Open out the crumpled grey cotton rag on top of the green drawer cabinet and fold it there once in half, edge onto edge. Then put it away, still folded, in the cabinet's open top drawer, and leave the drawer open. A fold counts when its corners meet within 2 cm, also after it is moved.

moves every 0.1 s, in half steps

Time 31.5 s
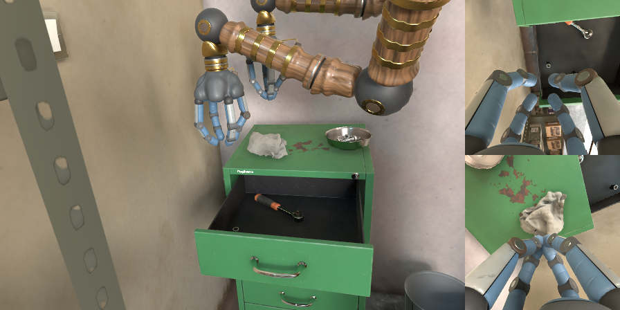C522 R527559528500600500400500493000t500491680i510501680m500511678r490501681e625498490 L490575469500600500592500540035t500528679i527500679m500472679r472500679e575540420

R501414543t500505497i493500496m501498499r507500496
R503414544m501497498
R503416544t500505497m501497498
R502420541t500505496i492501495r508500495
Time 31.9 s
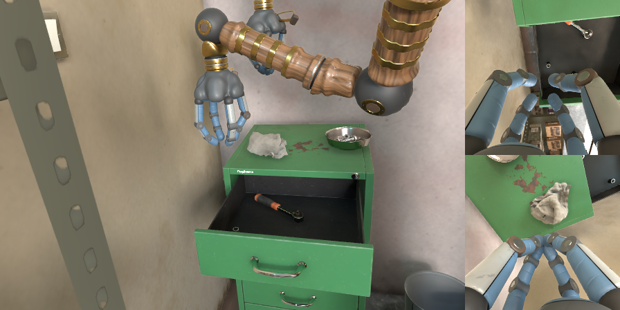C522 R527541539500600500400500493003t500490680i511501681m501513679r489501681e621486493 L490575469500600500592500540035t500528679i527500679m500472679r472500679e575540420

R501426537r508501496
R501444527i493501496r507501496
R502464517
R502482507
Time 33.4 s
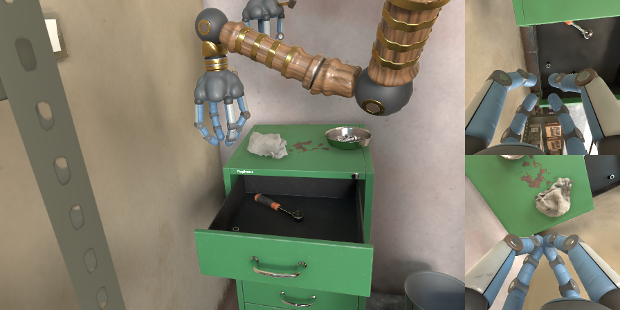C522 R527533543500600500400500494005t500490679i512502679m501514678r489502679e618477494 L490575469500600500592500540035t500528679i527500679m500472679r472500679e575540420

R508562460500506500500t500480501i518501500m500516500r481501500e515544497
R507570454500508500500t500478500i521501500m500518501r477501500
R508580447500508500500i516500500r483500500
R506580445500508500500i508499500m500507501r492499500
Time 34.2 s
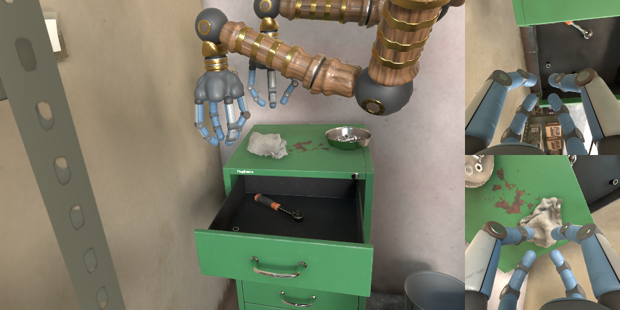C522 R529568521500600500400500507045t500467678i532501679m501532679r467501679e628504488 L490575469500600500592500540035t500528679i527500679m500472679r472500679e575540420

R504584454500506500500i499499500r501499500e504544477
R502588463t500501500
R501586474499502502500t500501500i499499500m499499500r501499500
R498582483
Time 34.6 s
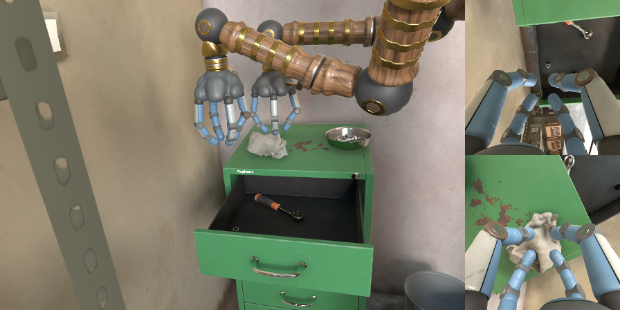C522 R529588514500600500400500510043t500469678i531500679m500531679r469500679e629514483 L490575469500600500592500540035t500528679i527500679m500472679r472500679e575540420

R499564489
R501546493
R504536495
R501532496
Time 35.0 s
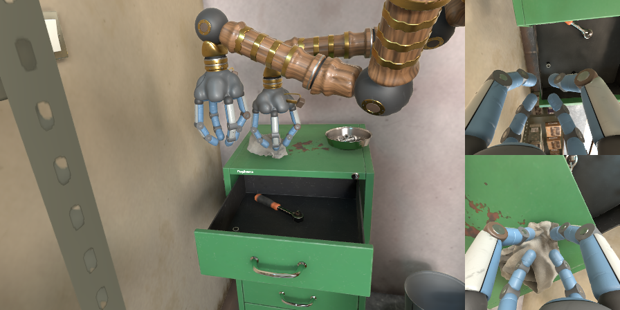C522 R529599513500600499400500510042t500469678i531500679m500531679r469500679e627518479 L490575469500600500592500540035t500528679i527500679m500472679r472500679e575540420

R501530498
R501528498
R503528497
R503524497
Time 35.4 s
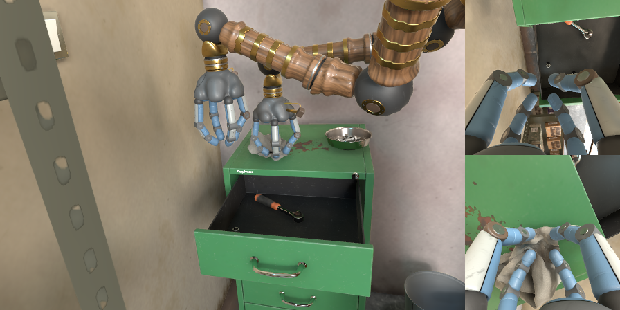C522 R528606512500600499400500510042t500469678i531500679m500531679r469500679e626519477 L490575469500600500592500540035t500528679i527500679m500472679r472500679e575540420

R504512498
R503504497
Rt500500501
hold
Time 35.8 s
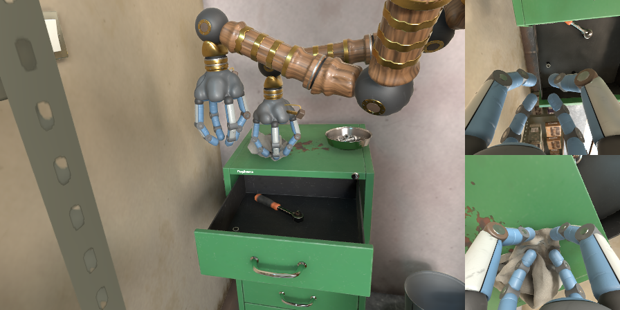C522 R528607513500600500400500510042t500469679i531500679m500531679r470500678e626520477 L490575469500600500592500540035t500528679i527500679m500472679r472500679e575540420

hold
Rt500504500i495500500m500495500r504500501
Rt500505500
R503504497500500500500t500505500i495500500m500495500r504500500
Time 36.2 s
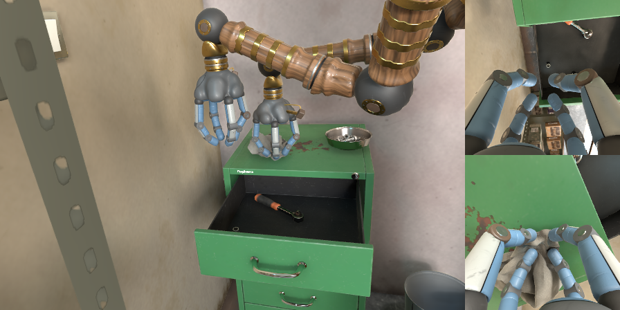C522 R528606513500600500400500510034t500474679i527500679m500527679r474500678e625520477 L490575469500600500592500540035t500528679i527500679m500472679r472500679e575540420

Rt500505500i495500500m500495500r504500500
Rt500505500i495500500m500495500r504500500
Rt500505500i495500500m500495500
Rt500505500i495500500m500495500r504500501
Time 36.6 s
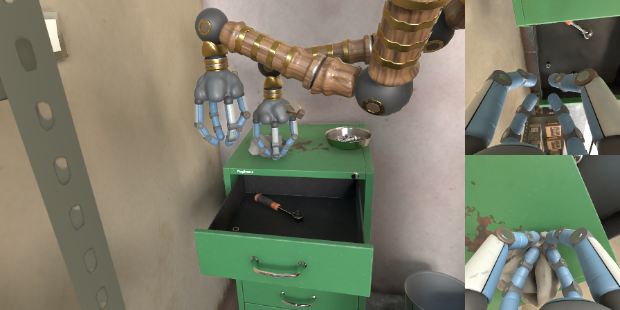C522 R528607513500600500400500510023t500479679i522500679m500522679r478500678e625520477 L490575469500600500592500540035t500528679i527500679m500472679r472500679e575540420

Rt500505500i495500500m500495500r504500501
Rt500505500i495500500m500495500r504500501
Rt500505500i495500500m500495500r504500500
Rt500505500i495500500m500495500r505500500
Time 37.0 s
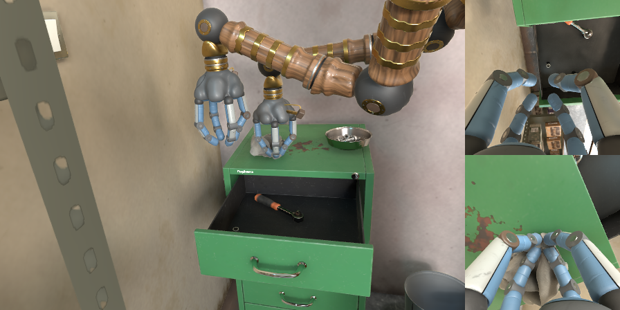C522 R528606513500600500400500510011t500485679i516500679m500516679r483501679e625520477 L490575469500600500592500540035t500528679i527500679m500472679r472500679e575540420

Rt500505500i495500500m500494500
Rt500506499i494500499m500494499r505499500
Rt500501499i493500499m500493499r506499500
Ri495500499m500498499r501499500
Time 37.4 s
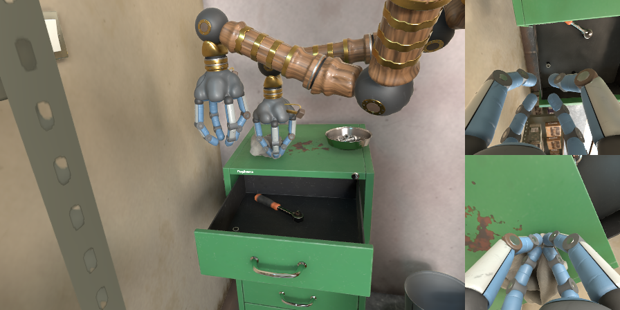C522 R528606513500600500400500510008t500487680i514500681m500514681r485501680e625519477 L490575469500600500592500540035t500528679i527500679m500472679r472500679e575540420

Rt500509496i489500494m500488494r510499495
Rt500515492i480500487m500479487r518500488
Rt500520489i473500482m501472482r526500483
hold
hold
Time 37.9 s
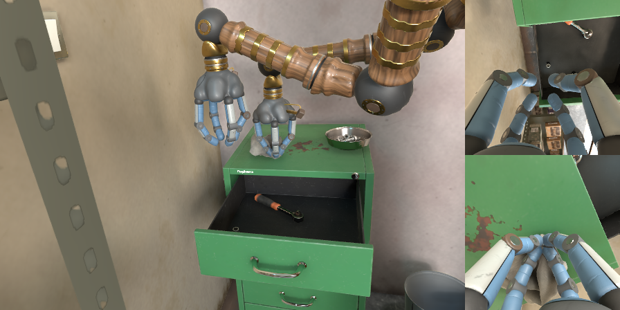C522 R528606513500600500400500510005t500489679i513500680m499513680r486501679e625520477 L490575469500600500592500540035t500528679i527500679m500472679r472500679e575540420

R503490497e495488506
R503472497
R501464498
R503468497498502499500
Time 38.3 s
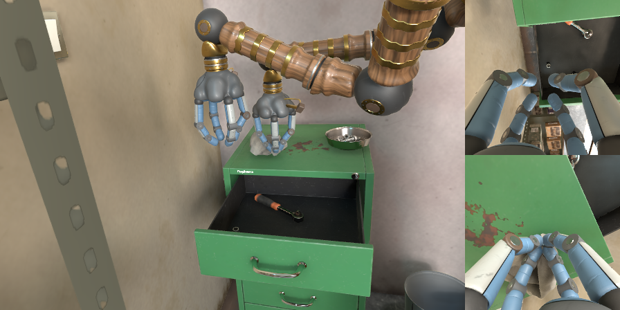C522 R528602513500600500400500510005t500489679i513500680m499513680r486501679e627518478 L490575469500600500592500540035t500528679i527500679m500472679r472500679e575540420

R503480497
R503492497500500500500
hold
R501498498
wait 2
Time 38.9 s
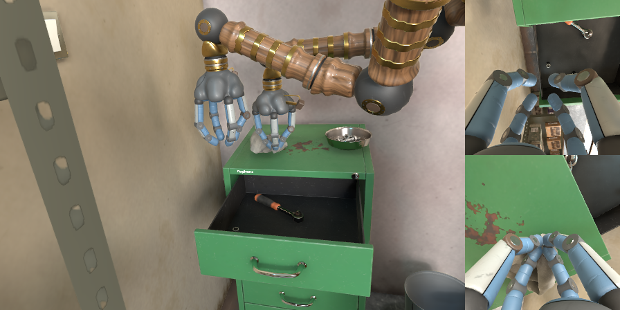C522 R528599512500600500401500510005t500489679i513500680m499513680r486501679e627518479 L490575469500600500592500540035t500528679i527500679m500472679r472500679e575540420

R501498498
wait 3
R502474507500496500500
R501448514500492500500
R502430520500488500500
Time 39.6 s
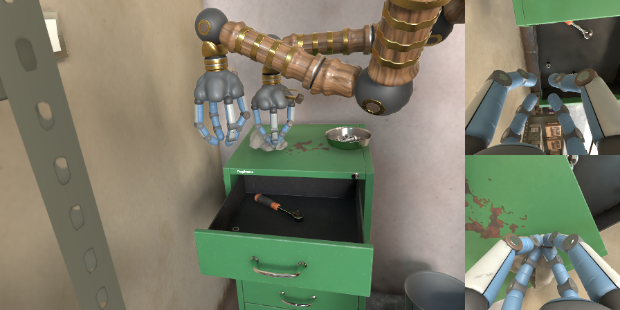C522 R528594514500600500400500507005t500489679i513500680m499513680r486501679e627515481 L490575469500600500592500540035t500528679i527500679m500472679r472500679e575540420

R503424521500488500500
R502420525500488500500
R502422525500486500500e494454526
R501420527500488500500
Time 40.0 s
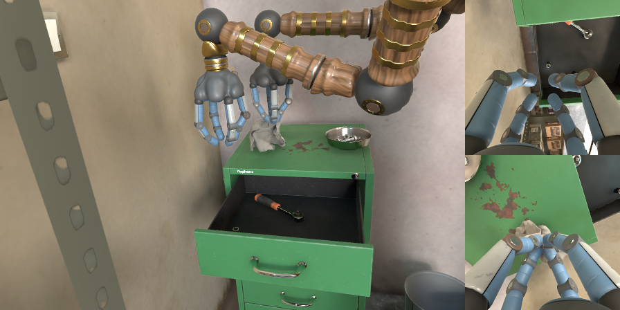C522 R528577520500600500400500497005t500489679i513500680m499513680r486501679e627508486 L490575469500600500592500540035t500528679i527500679m500472679r472500679e575540420

R503420528500490500500
R503422531
R504424532
R502422535
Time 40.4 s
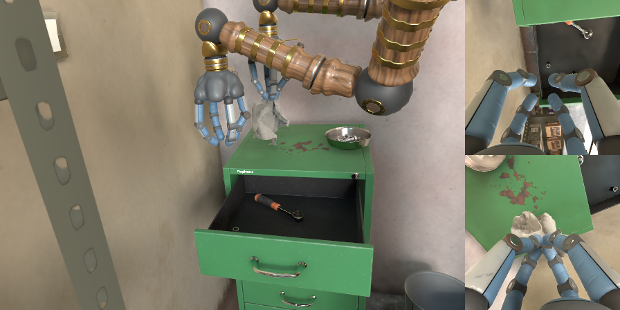C522 R528560527500600500400500493005t500489679i513500680m500513680r486501679e626499490 L490575469500600500592500540035t500528679i527500679m500472679r472500679e575540420

R502424535
R502424535
R503426534e478440513
R503428534
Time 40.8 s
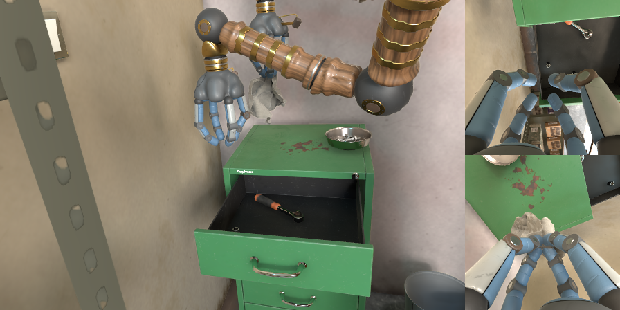C522 R528543536500600500400500492005t500489679i513500680m500513680r486501679e623488494 L490575469500600500592500540035t500528679i527500679m500472679r472500679e575540420

R504432532
R502448523
R501466514
R502484507
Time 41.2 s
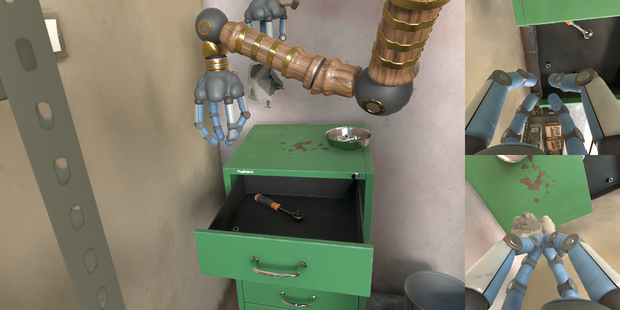C522 R528532542500600500400500493005t500489679i513500680m500513680r486501679e621479495 L490575469500600500592500540035t500528679i527500679m500472679r472500679e575540420

R503494500
hold
hold
hold
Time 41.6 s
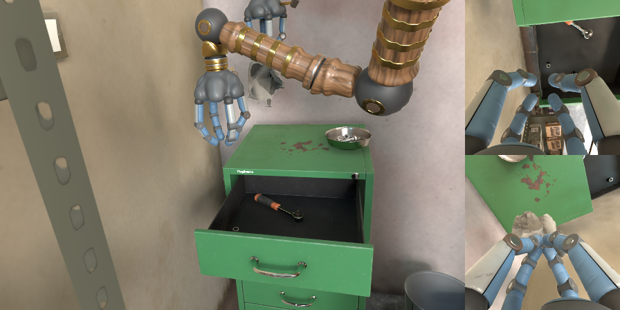C522 R528531542500600500400500493005t500489679i513500680m500513680r486501679e621479495 L490575469500600500592500540035t500528679i527500679m500472679r472500679e575540420

hold
hold
hold
hold
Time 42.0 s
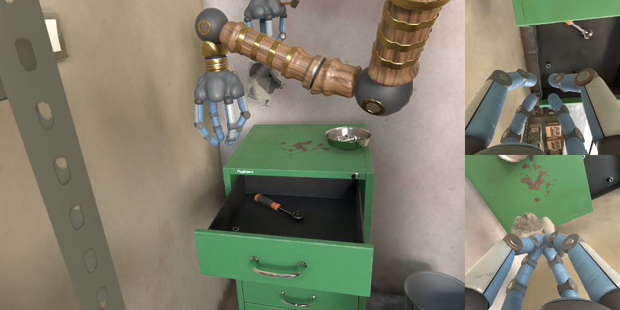C522 R528531542500600500400500493005t500489679i513500680m500513680r486501679e621479495 L490575469500600500592500540035t500528679i527500679m500472679r472500679e575540420

hold
hold
hold
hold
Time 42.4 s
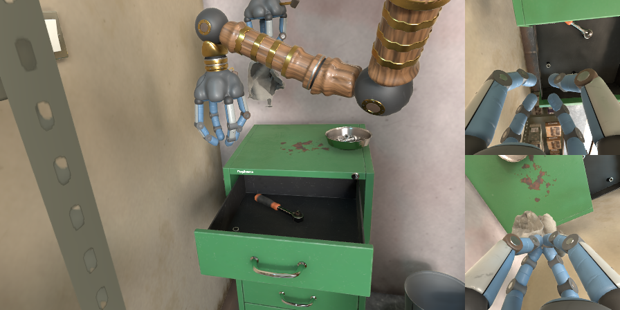C522 R528531542500600500400500493005t500489679i513500680m500513680r486501679e621479495 L490575469500600500592500540035t500528679i527500679m500472679r472500679e575540420

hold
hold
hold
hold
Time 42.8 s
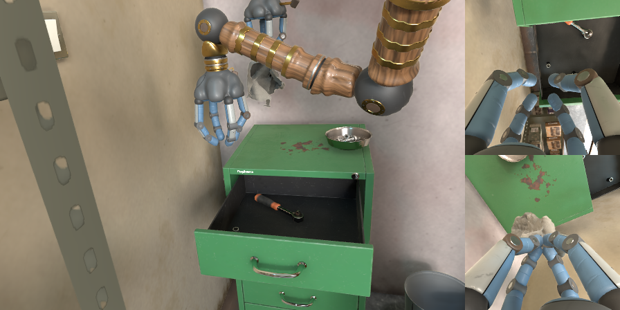C522 R528531542500600500400500493005t500489679i513500680m500513680r486501679e621479495 L490575469500600500592500540035t500528679i527500679m500472679r472500679e575540420

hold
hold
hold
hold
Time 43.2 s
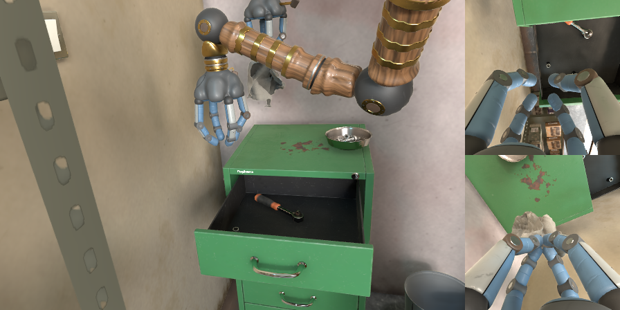C522 R528531542500600500400500493005t500489679i513500680m500513680r486501679e621479495 L490575469500600500592500540035t500528679i527500679m500472679r472500679e575540420

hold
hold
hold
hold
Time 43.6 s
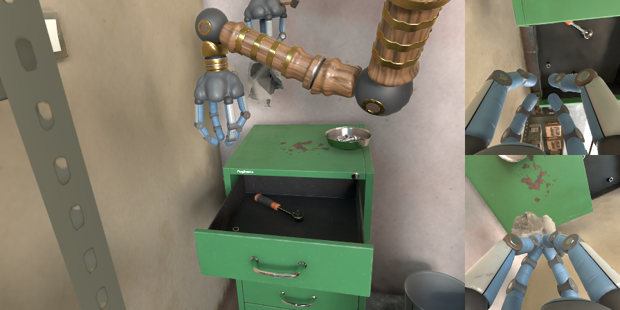C522 R528531542500600500400500493005t500489679i513500680m500513680r486501679e621479495 L490575469500600500592500540035t500528679i527500679m500472679r472500679e575540420

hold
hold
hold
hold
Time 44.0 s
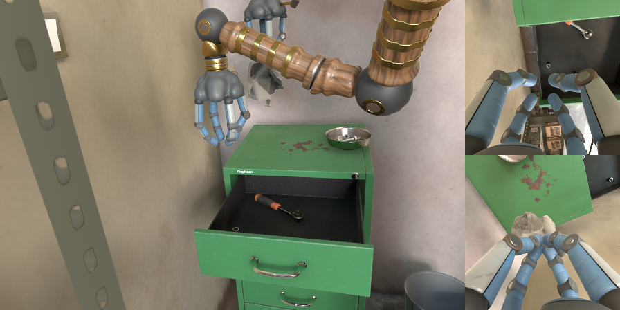C522 R528531542500600500400500493005t500489679i513500680m500513680r486501679e621479495 L490575469500600500592500540035t500528679i527500679m500472679r472500679e575540420

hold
R502500494500498500500
R508516481500494500500
R515534466500490500500
